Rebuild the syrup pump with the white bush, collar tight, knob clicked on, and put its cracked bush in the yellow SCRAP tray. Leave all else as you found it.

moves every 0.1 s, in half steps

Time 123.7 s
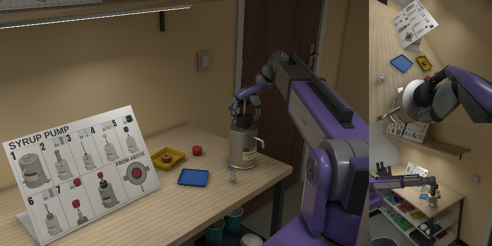C524 R552632559501600501402501520063t515508622i524587623m507587623r492531578l482532570e580584532

hold
hold
R500498498500502500500t500503500i500499500m500497500
Rt500505500i500497500m500495500
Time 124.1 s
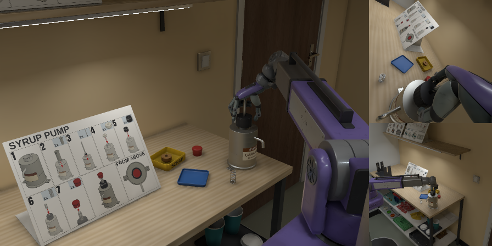C524 R552632559500600500402500519062t515509622i524586623m507586623r492531578l482532570e580584532

R500498498500504500500i500497500m500495500
Ri500497500m500495500
R500498500500506500500t500502500i500497500m500495500
R500498500500508500500t500499500i500497500m500499500
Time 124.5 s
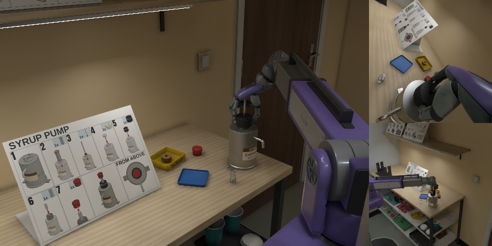C524 R552632559500600500402500521055t515513622i524583623m507582623r492531578l482532570e580584531

R500498498500518500500t500497500
R502498498500532500500t500507499m500495499
R502500498500564500500t502523496i499491500m499487497r500499496l501500497
R502500498500594500500t503536490i498483499m499480495l501499496
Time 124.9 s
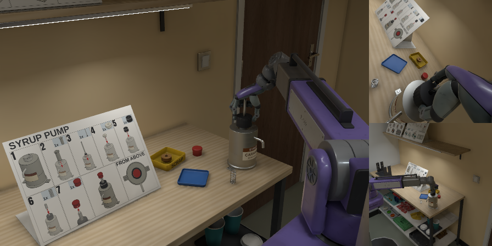C524 R552632559500600499410500544052t515514622i524581623m507581623r492531577l482532569e579584525

R500500498502612500500t503537488i498481498m499478494r500499496l502499496
R500500498502616500500t503537488i498481498m499477494r500499496l502499496
R500500498502616498500r500499496l502500496
R500500500500614498500r500499496l501499496
